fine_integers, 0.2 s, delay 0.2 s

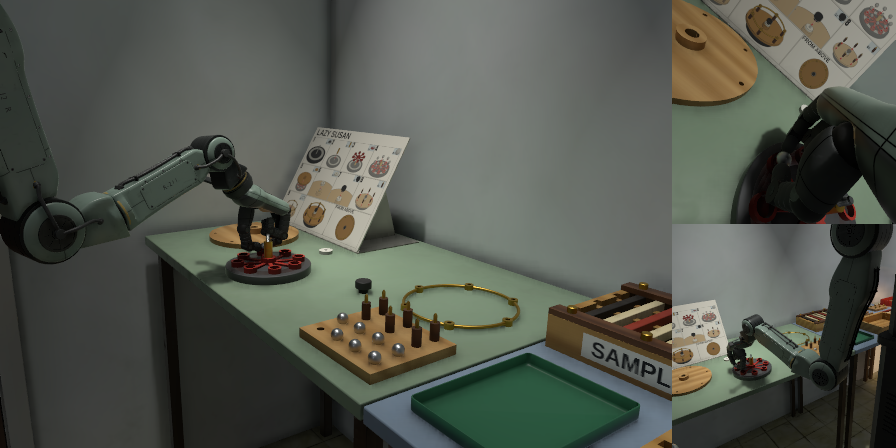R 608 106 28, 4 0 -100, 100 4 4, 7, tips 23 36 129, 24 71 131, 8 54 76, -14 51 67. Base. Camera -20 -947 380, 60 77 -23, 79 -62 1
60793,10645,2811,21623,22424,391,725,2269,3616,12888,2428,7139,13088,787,5363,7574,-1419,5144,6748,0,0,0

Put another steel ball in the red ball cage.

60438,9939,5993,21620,22424,393,1622,2253,2907,12975,2333,8016,13069,787,5213,8224,-1419,4993,7248,2,0,3
